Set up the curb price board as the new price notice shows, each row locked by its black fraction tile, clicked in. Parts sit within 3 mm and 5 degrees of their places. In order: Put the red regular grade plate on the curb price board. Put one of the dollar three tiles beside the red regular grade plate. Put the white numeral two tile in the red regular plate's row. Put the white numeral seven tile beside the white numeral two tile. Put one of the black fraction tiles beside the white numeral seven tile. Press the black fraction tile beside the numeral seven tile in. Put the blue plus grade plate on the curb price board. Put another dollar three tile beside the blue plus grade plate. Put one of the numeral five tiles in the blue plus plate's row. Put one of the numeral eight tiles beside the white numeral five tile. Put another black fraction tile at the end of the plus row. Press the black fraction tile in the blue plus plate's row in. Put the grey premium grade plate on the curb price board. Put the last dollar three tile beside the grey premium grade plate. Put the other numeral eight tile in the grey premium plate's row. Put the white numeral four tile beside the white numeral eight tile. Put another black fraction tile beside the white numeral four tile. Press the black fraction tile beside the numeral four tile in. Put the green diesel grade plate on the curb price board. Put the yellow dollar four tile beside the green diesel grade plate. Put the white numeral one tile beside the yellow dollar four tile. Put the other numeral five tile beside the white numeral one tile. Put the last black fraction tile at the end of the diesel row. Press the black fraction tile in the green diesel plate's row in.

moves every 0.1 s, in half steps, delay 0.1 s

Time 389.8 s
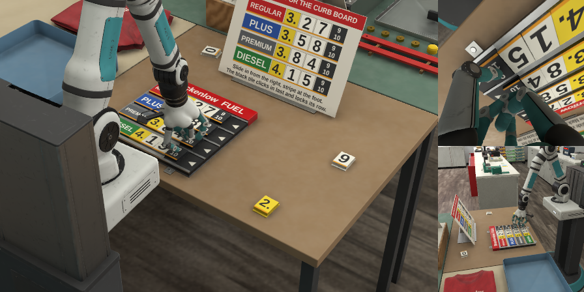C540 R472813635511598515558482579060t500460645i480507593m521530647r479529647l513504621e442661586

R506386492t500501499
R522402484499500502500
R546434477493500505500
R575464464488500510500
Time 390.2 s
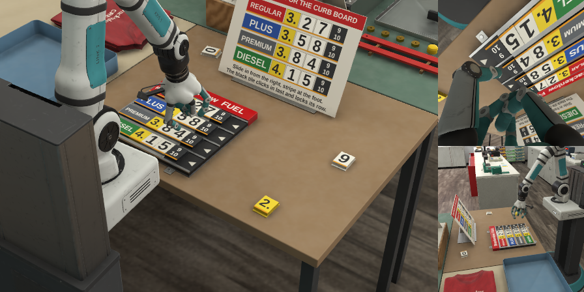C540 R476791634511598515558481579060t500460645i480507593m521530647r479530647l513504621e431655566

R596486453486500511500
R600500450486500511500
R592506453486500511500
R570508464487500507500
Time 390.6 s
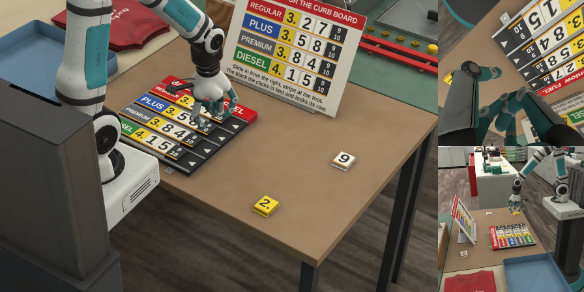C540 R493788625504600507559492580060t500460644i480507593m521530647r479530647l513504621e437656569

R547508475491500504500
R523504487
R507500495
hold
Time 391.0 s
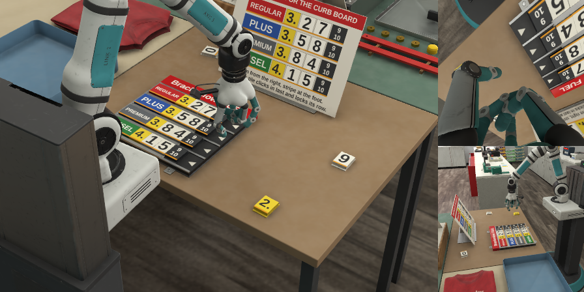C540 R504789619499600501559500580060t500460644i480507593m521530647r479530647l513504621e445658572

hold
hold
hold
hold
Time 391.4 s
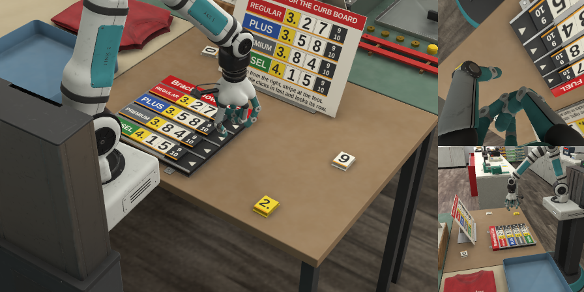C540 R504789619500600500559500580060t500460644i480507593m521530647r479530647l513504621e445658572

hold
hold
hold
hold
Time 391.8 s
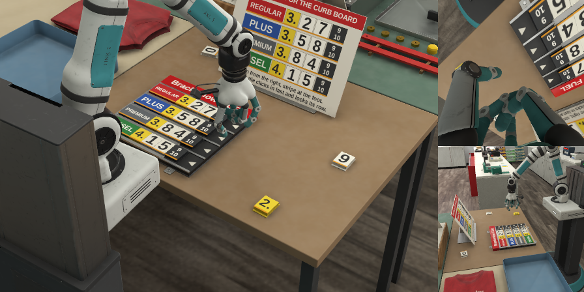C540 R504789619500600500559500580060t500460644i480507593m521530647r479530647l513504621e445658572

done
